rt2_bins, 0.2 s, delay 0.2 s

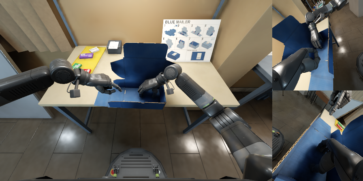R 468 -72 797, 0 0 -100, 8 100 0, 57, tips 15 12 124, 21 87 125, 4 81 125, -13 81 122, -27 84 109. L 411 143 901, 1 -8 -100, -44 89 -8, 0, tips 33 -78 94, 28 -110 122, 6 -40 65, -10 -38 59, -22 -37 55. Base. Head 0 49. Camera 104 0 1335, 60 0 -80, 0 -100 0

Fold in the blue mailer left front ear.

0 128 128 128 128 128 128 145 128 132 127 128 126 128 128 126 128 128 128 128 128 128 128 117 143 109 104 118 101 255 128 128 128 128 128 128 128 128 128 128 128 128 128 128 128 128 128 128 128 128
